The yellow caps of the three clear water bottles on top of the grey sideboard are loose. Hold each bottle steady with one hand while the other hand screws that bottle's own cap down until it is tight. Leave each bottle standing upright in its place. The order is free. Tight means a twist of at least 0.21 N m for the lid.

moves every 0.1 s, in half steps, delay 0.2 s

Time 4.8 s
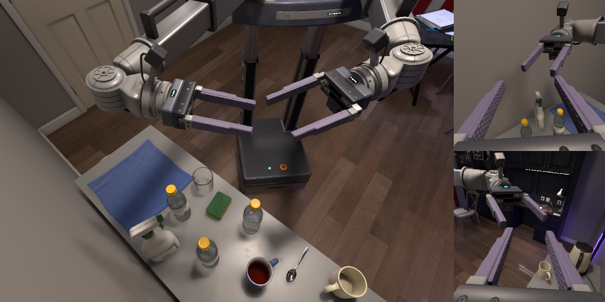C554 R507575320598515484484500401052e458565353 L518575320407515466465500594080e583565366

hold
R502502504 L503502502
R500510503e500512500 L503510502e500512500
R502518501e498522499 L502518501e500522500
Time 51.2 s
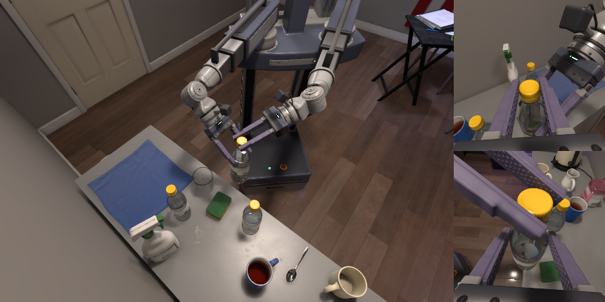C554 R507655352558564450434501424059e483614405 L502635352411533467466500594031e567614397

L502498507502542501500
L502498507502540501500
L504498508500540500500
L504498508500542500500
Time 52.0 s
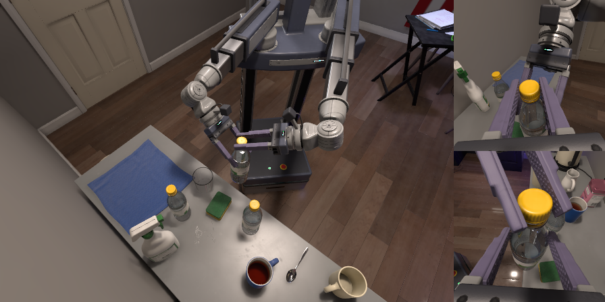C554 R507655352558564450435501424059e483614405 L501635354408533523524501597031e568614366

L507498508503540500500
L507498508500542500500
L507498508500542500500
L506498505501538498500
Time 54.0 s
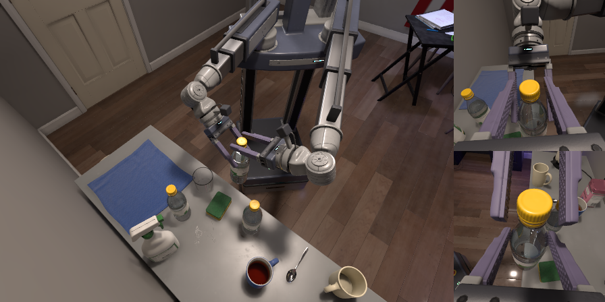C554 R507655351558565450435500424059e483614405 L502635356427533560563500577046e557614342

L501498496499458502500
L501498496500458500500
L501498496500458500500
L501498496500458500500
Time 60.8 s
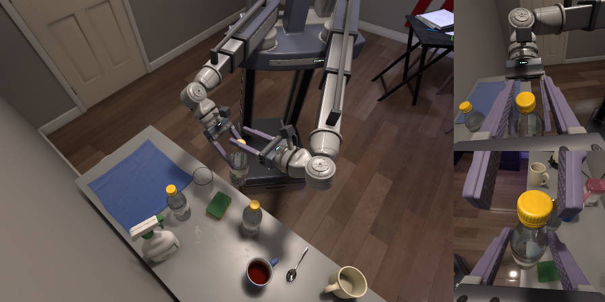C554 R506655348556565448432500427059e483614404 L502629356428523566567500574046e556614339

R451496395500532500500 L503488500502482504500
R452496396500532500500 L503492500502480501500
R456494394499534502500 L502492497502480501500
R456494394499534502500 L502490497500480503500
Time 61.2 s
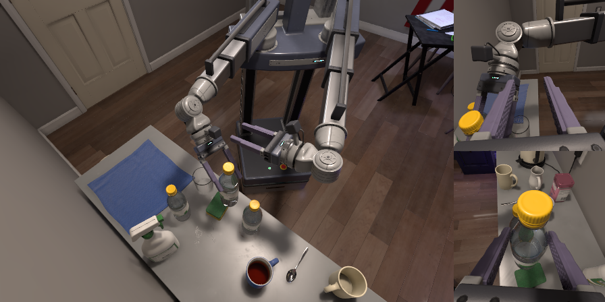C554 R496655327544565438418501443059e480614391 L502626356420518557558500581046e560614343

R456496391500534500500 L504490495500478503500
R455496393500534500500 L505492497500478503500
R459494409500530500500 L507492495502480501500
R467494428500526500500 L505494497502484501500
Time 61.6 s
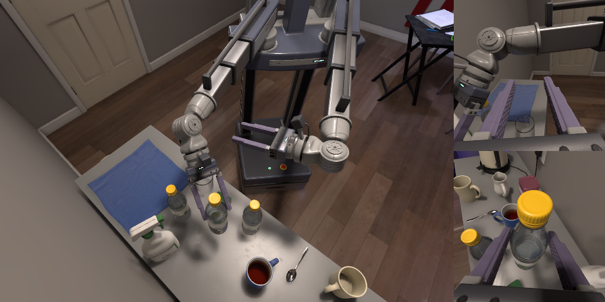C554 R486655304528565429407500464059e479614374 L502625355412516545545500589046e565614350

R477494449500520500500 L504494498499488502500
R483494464499514502500 L504494498499492502500
R492494481499508502500
L503496502
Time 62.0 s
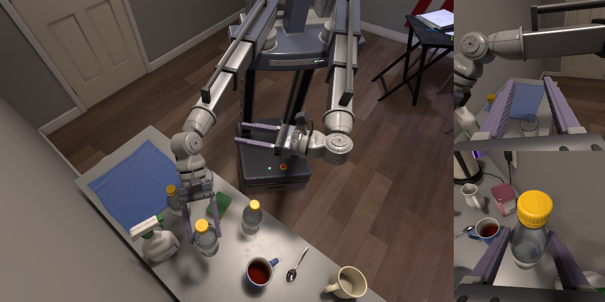C554 R480655290517565426402501479059e479614361 L503624354408515536536500593046e569614355

hold
hold
hold
hold
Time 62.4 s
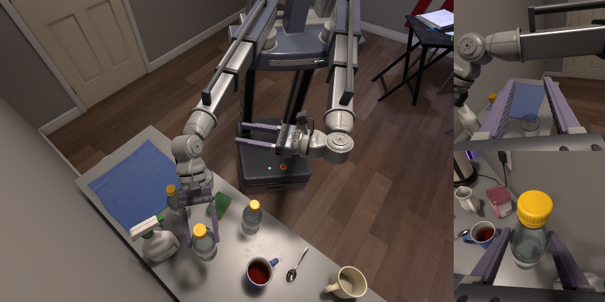C554 R479655288514564425402500482059e480614358 L503624353407515534535500594046e569614356

hold
R499496504 L502496504
hold
L502496504
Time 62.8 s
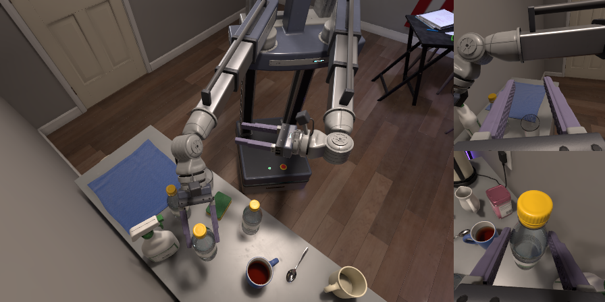C554 R479655288514564425402500482059e480614358 L503624353407515534535500594046e569614356

hold
hold
L503498502
R503506502e500510500 L503508502e500510503
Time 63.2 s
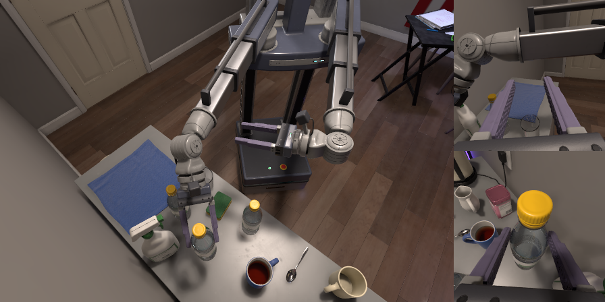C554 R479655288514565425402500482059e480614359 L503624354407515534535500594046e569614356

R503520502e499526502 L503522502e500526503
R502536504e500538500 L502538504e500538503
R500548503e500544497 L500548503e500544503
R500554503e499548494 L502556501e499548502
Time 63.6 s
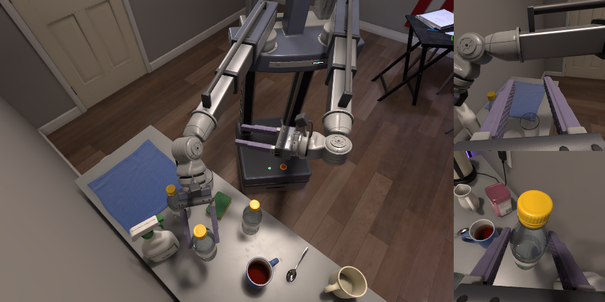C554 R479658288514565425402500482059e480617359 L503627354407515534535500594046e569617356

R502552501e499546494 L502554501e499546502
R503550502e500546497 L503550502e500546503
R503548502e500546500 L502548504e500546503
R502548504e500546500 L503548502e500546503
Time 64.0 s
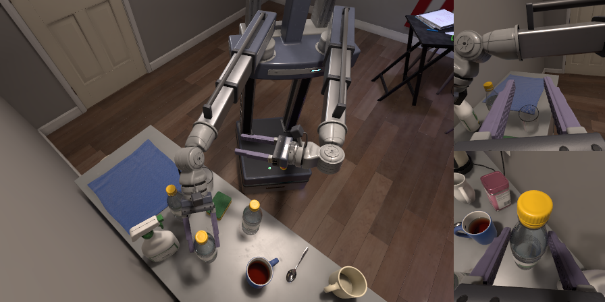C554 R479669288513566426402500482059e480626358 L503638354408517534535500594046e569626356

R502546504e500546500 L503548502e502546501
R502546504e500546500 L503546502e502546501
R502544501e500546500 L502544504e500546503
R502536501e499546504 L502536501e502546501
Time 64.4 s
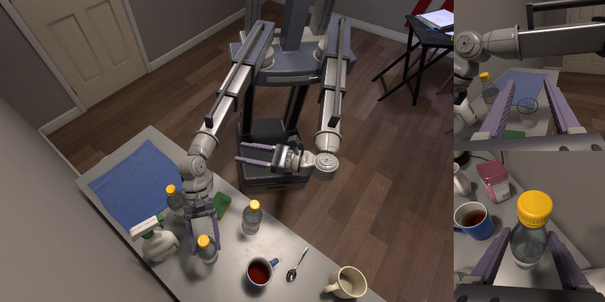C554 R479679288513566426402500482059e480636358 L503648354408517534535500594046e569636356

R500522503e498532503 L502522501e502532501
hold
R502496504
hold
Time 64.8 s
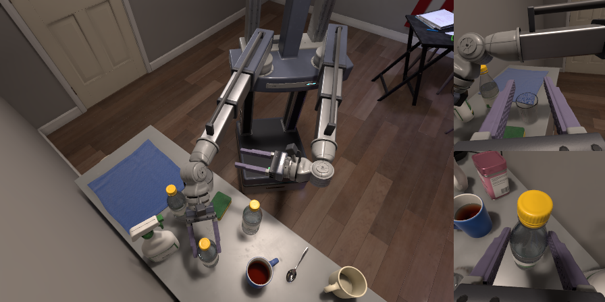C554 R479686288514564425402500482059e480645359 L503655354407515534535500594046e569645356

hold
hold
R502498501500500500521
hold
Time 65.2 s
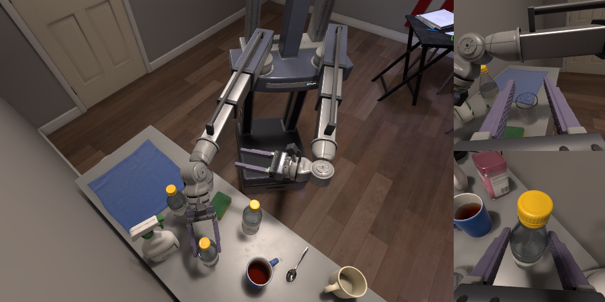C554 R479686288513565425402500482059e480645359 L503655354407515534535500594046e569645356

hold
hold
hold
hold
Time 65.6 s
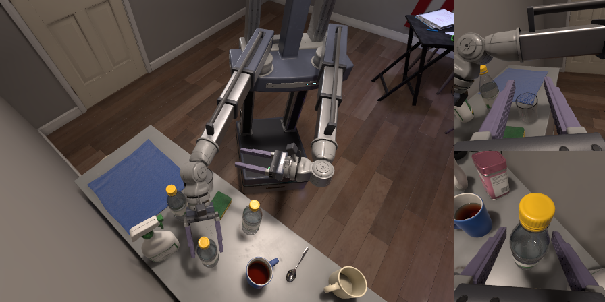C554 R479686288513565425402500482077e480645358 L503655354407515534535500594046e569645356

R502492504496500499500 L497498500500498500500
R501476511487498497500 L490500497
R501460518478494495500 L482502494500496497500
R505442527469490494500 L474504487500496497500
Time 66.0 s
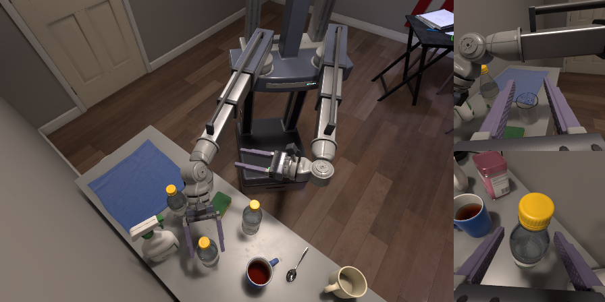C554 R479686288514564425402500482080e480645359 L503655354407515534534500594046e569645356

R508432529465486493500 L468504485500494497500
R510428533465482490500 L466506481498494496500
R510428533466480491500 L467506484498494496500
R508430535467478490500 L466506481498494496500
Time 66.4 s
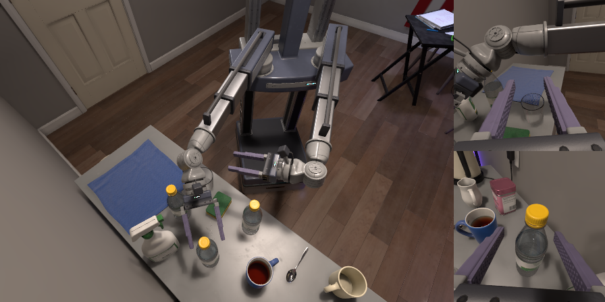C554 R480674293523546414403500474080e477645369 L497656351406517531531499595046e565645355

R507432536470474489500 L465504483500494497500
R503436538474470487500 L464504482500494497500
R497442539477468487472 L464506482498492496534
R491446541479468488500 L463506479498492496500
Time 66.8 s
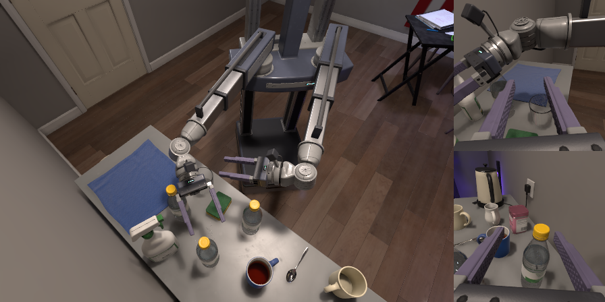C554 R481663300537527411408500461080e470645377 L490658347406519527528500596046e559645354

R480452548481466488500 L460504476498492499500
R466462552487464490500 L455502473498492499500
R454474555491462493500 L450502470498490499500
R442486561495460496500 L445498469500490500500
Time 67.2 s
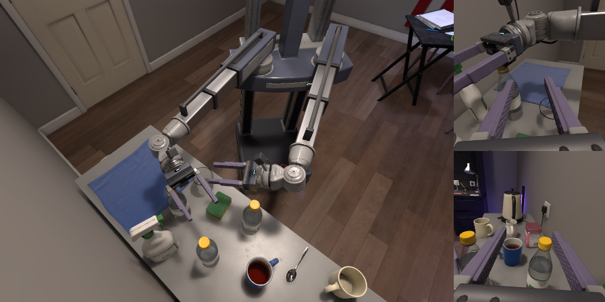C554 R479652308558511420419500441073e456645380 L482659343405522522523500597048e552645352

R433500562500460500500 L442490470500490503500
R426514561505460507500 L438482469501490508500
R427524554507464511500 L439476475503492510500
R433524546507470511500 L448476479501494511500
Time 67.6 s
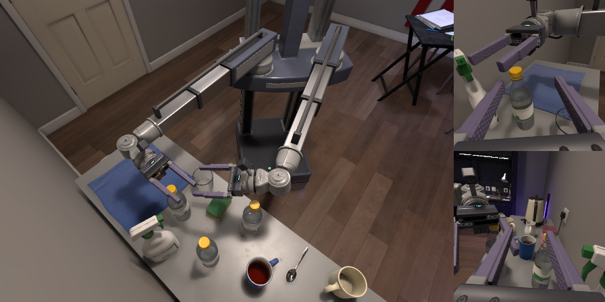C554 R467650320578506438438500422052e434645379 L471659336404522516516500599080e542645349

R450518534505478509500 L464480484501496508500
R476510517503488505500 L482486494
hold
hold
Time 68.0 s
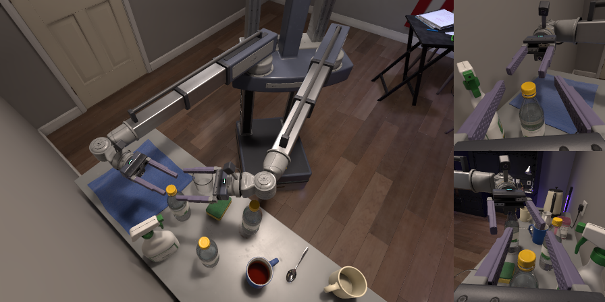C554 R452655330589514457457500410052e415645375 L459655331402516512512500599080e533645346

L503496500
hold
R502496501
hold
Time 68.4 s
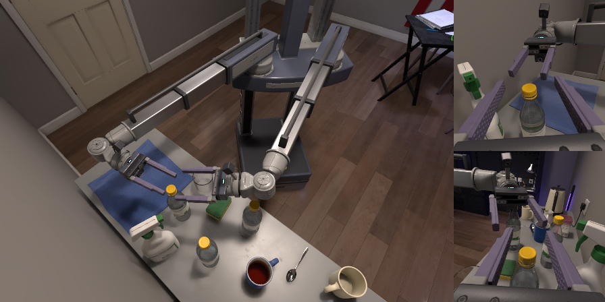C554 R452655330589515458457500410052e414645375 L459655331402515512512500599080e532645346

R503496500 L503496500
hold
hold
hold
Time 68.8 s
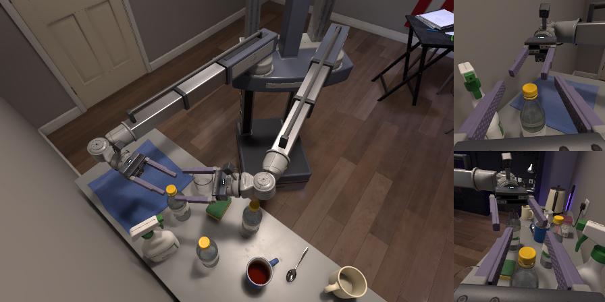C554 R452655330589515458457500410052e414645375 L459655330402515512512500599080e532645346

R502498497 L494516508497500490500
R502502491500500503500 L484538510496502482500
R505506494502498504500 L471556508495500473500
R507512501502494507500 L464564500496498469500
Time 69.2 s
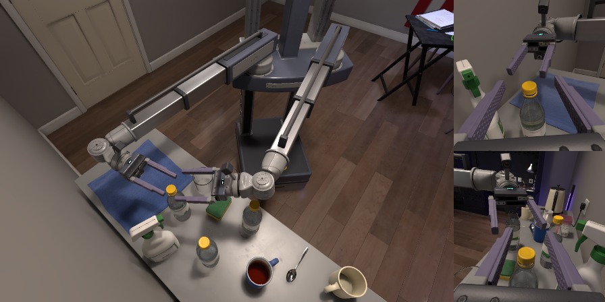C554 R452655329589515458457500410052e414645374 L458658331403519512512500599080e532645346

R509520507504492511500 L460566499496498466500
R509526507506492512494 L462566496496496466500
R509528505507490513500 L473564499496498466500
R509526502504488514500 L486562502496500466500
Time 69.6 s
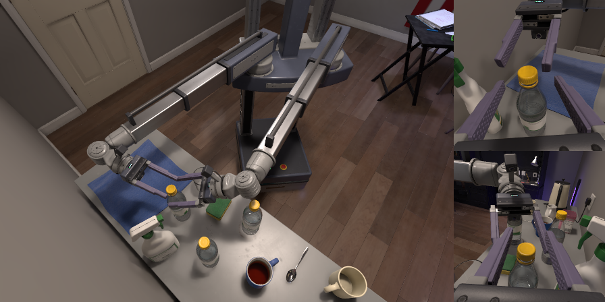C554 R453659329590521462461500408052e414645372 L450671331409540510511500599080e522645346

R509520502504490511500 L500550503497500472500
R509514502504494508500 L508538503497502478500
R506508502501496506500 L512526501498502483500
R503506502499498504500 L510518500499502489500
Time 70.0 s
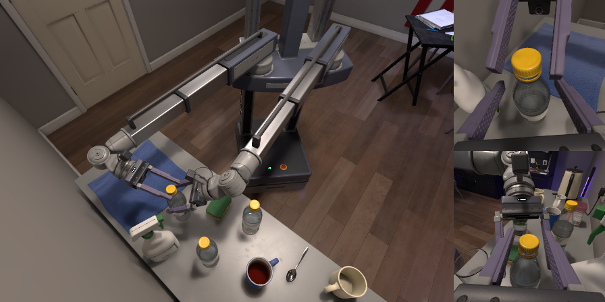C554 R455665330590530469467500405046e415645368 L447683331420559508510500599080e512645347

L506508502499500494500
R502498501
R502496501500500500500
hold
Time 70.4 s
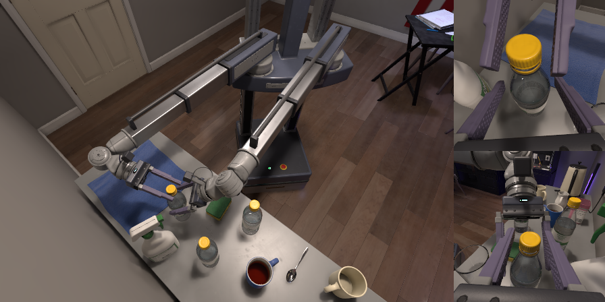C554 R455666330590532470469500405046e416645367 L449686331424565509511500599080e510645346

hold
R502496501500500500482 L502498501500500500473
hold
L502496501
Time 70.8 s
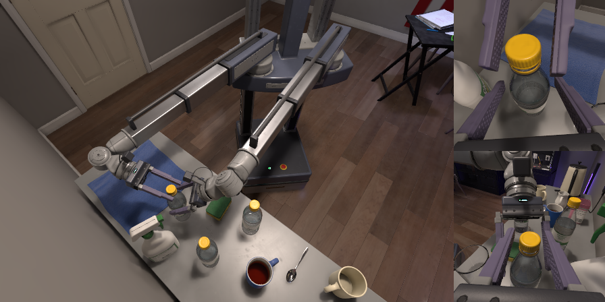C554 R455666330590532470469500405046e416645367 L449686331424565509511500599080e510645347

hold
hold
hold
hold
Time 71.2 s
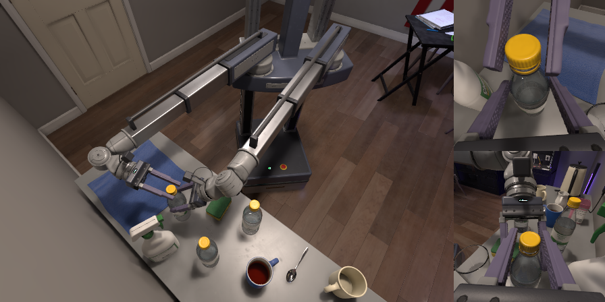C554 R455666330590532470469500405038e416645367 L449686331424565509511500599064e510645347

R503496502500500500494
hold
L503496500500500500490
R502496501500508500500
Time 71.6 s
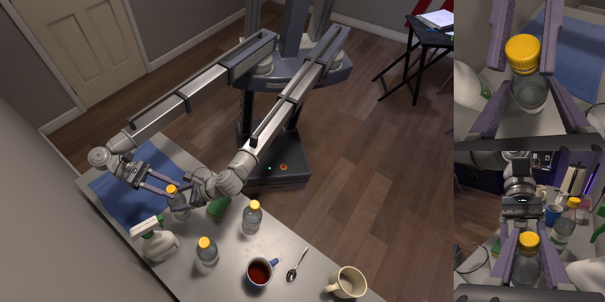C554 R455666330590532470469500405031e416645367 L449686331424565509511500599061e510645347

R501496498500524500500
R500496497500536500500
R500496497500542500500
R498496499500542500500
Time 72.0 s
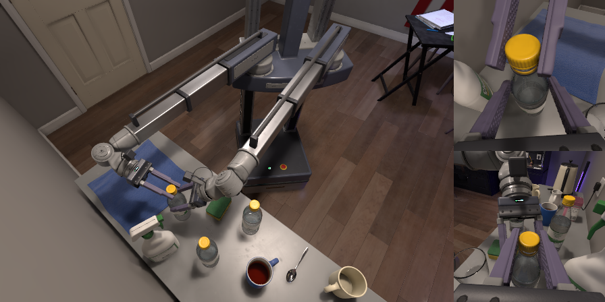C554 R455666329586532461459500409031e417645371 L449686331424565509512500599060e510645347

R498496499500542500500
R498496499500542500500
R498496499500542500500
R497496500501542498500
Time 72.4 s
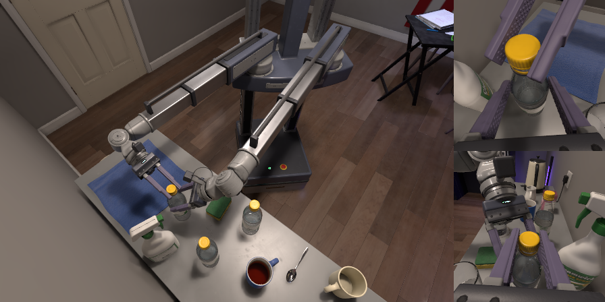C554 R454666328571532437434500425031e426645384 L449686331424565509512501599060e510645347

R497496500501542498500
R497496500500542500500
R497496500500542500500
R496496502500542500500
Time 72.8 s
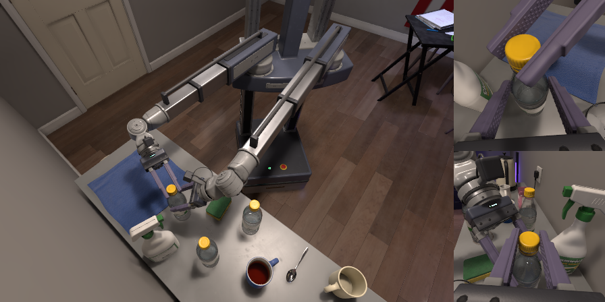C554 R453666327552532421416500445031e438645395 L449686331424565509512500599060e510645347

R498496503500542500500
R498496503500542500500
R498496503500542500500
R496496505500542497500 L500498500
